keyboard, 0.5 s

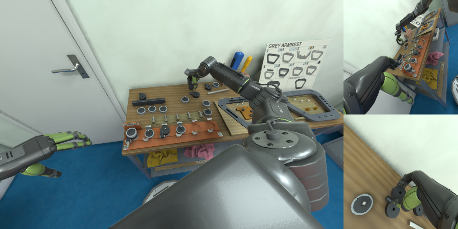R 137 493 628, 2 100 -1, -30 1 95, 39, tips 16 19 124, 24 73 125, 6 75 125, -10 41 58, -22 41 53. L -304 358 111, 20 95 23, -61 31 -73, 96, tips 15 12 123, 21 -106 124, 4 -106 125, -13 -107 122, -28 -104 102. Base. Head -30 52. Camera 554, 0 79 61, 100 0 0

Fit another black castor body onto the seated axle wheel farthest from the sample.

R> a15 r16 s52 k1 q37 j1 x14 thumb 0 -3 1 index 0 1 0 middle 0 1 0 ring -1 1 -1 little 0 1 -2
